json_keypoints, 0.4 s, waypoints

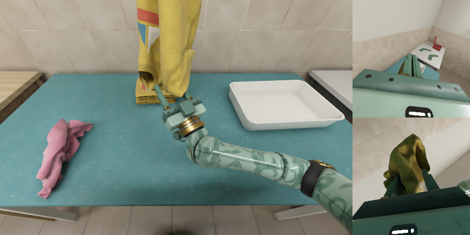R 522 24 248, 79 47 39, -51 86 1, 56. L 562 29 666, 50 -85 -16, -86 -50 0, 2. Base. Head 0 49. Camera 187 0 491, 66 0 -75, 0 -100 0
{"right": {"points": [426.6, -32.3, 201.4, 541.2, -8.6, 247.6, 502.6, 56.4, 248.2]}, "left": {"points": [502.0, 131.6, 686.1, 552.1, 23.8, 666.3, 571.2, 34.9, 666.4]}, "base": [0.0, 0.0, 0.000], "head": [-0.001, 0.851]}

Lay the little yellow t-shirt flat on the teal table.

{"right": {"points": [427.1, -30.7, 202.0, 535.8, 2.9, 248.3, 508.9, 48.1, 248.7]}, "left": {"points": [501.9, 131.5, 686.1, 551.5, 23.4, 666.5, 571.6, 35.1, 666.6]}, "base": [0.0, -0.2, 0.000], "head": [-0.002, 0.851]}
